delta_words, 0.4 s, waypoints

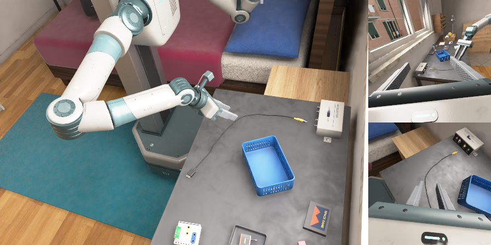R 18 858 753, 56 79 27, 44 0 -90, 40. L 256 634 1113, -1 19 -98, -100 4 2, 128. Camera 944, -13 75 64, 98 18 0

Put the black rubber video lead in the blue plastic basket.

R left 7 up 1 ccw 1 L near 1
